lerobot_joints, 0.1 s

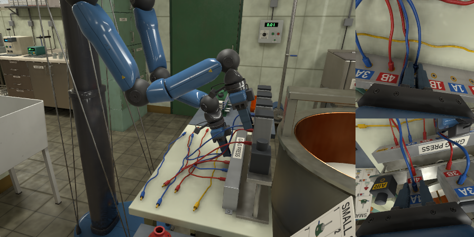R joints -12 21 96 -4 -96 10, 615 -115 249, 37 1 -93, -3 100 0, 27. L joints -29 13 74 -11 -68 32, 537 9 55, 37 0 -93, -2 100 0, 11. Torso joints 801. Base. Camera 645 -945 584, -30 88 -37, 95 32 0
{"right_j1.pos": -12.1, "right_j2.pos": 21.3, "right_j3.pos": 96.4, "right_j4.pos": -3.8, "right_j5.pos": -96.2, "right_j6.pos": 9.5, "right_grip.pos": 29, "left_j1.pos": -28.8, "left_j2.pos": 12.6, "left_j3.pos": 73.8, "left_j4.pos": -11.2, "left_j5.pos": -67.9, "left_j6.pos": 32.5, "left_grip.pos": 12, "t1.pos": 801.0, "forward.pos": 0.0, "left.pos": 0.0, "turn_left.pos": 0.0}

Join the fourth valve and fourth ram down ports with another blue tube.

{"right_j1.pos": -12.1, "right_j2.pos": 21.8, "right_j3.pos": 95.1, "right_j4.pos": -3.8, "right_j5.pos": -95.7, "right_j6.pos": 9.5, "right_grip.pos": 29, "left_j1.pos": -28.1, "left_j2.pos": 14.5, "left_j3.pos": 70.6, "left_j4.pos": -12.1, "left_j5.pos": -64.9, "left_j6.pos": 32.5, "left_grip.pos": 0, "t1.pos": 800.9, "forward.pos": -0.4, "left.pos": 0.0, "turn_left.pos": 0.0}
